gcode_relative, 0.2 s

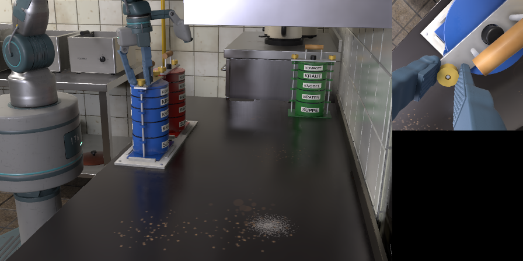R 471 -212 239, 6 3 -100, 90 44 7, 23. Base. Camera 770 -1426 505, -12 94 -32, 99 13 0

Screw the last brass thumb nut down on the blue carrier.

G91 G1 X0.5 Y-5.6 Z0.4 A0.1 B0.2 C-25.5 S14.4
